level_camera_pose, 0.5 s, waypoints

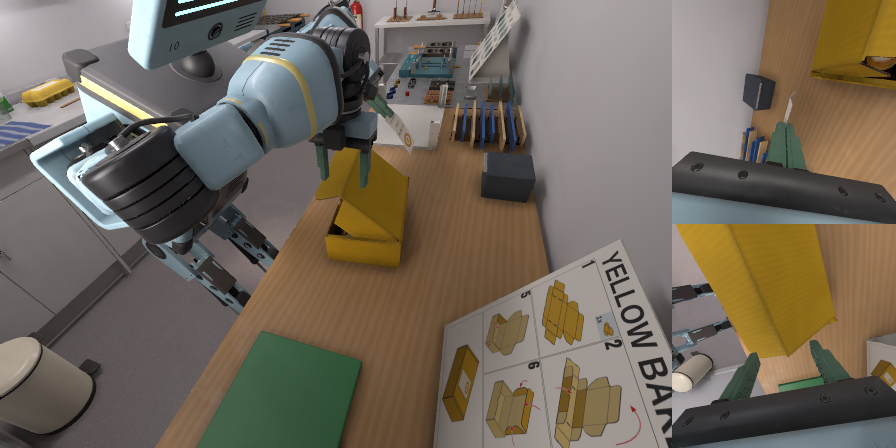R -14 323 495, -4 100 -2, 92 3 -38, 69. L 103 324 770, 67 70 -24, -66 71 23, 0. Base. Camera 533, -6 67 74, 100 9 0
R496581374496600498592503462069 L526581443567570476434571523000 B500500500

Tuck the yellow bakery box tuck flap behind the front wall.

R501589393484599504596516476069 L526581443567570476433571523000
